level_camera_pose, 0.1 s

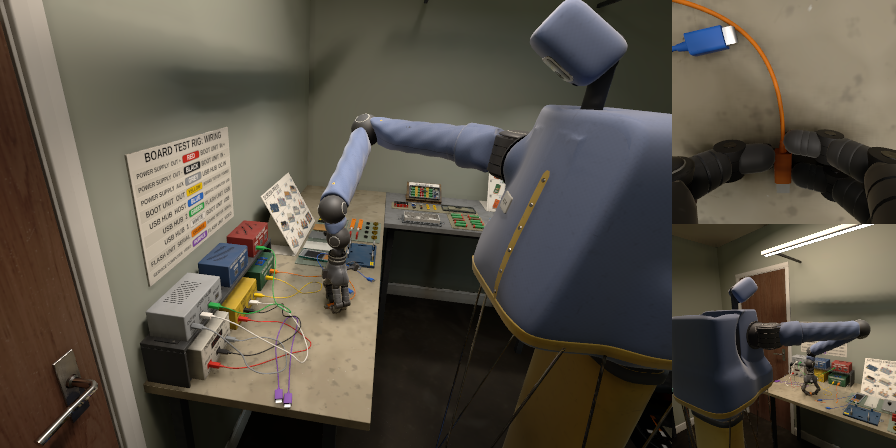R 30 735 1023, 0 100 0, 40 0 -92, 10, tips 0 -19 159, 15 9 160, -15 18 160. Base. Camera 739, 2 38 92, 100 -5 0
R507684506500600500540500408010t500500500i500500500m500500500 B500500500

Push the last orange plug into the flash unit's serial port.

R507684506500600500540500408000t500510495i500494496m500492497
